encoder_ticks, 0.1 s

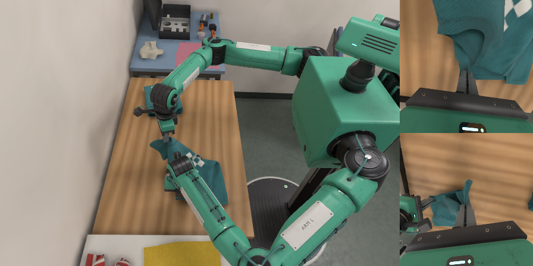R joints 88 16 -84 80 -92 92 46, 651 -9 193, 1 6 -100, 30 -95 -5, 3. L joints 72 39 -84 99 77 -82 -31, 590 158 57, 2 -9 -100, -100 1 -2, 3. Torso joints 627. Base. Camera 570 647 999, -5 -65 -76, -100 2 5
3045,2232,1093,2953,996,3090,2567,3,2872,2489,1092,3175,2927,1113,1695,3,627,0,0,2048

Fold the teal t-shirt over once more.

3067,2242,1098,2968,1005,3111,2469,0,2899,2496,1092,3190,2943,1094,1703,0,628,0,0,2048
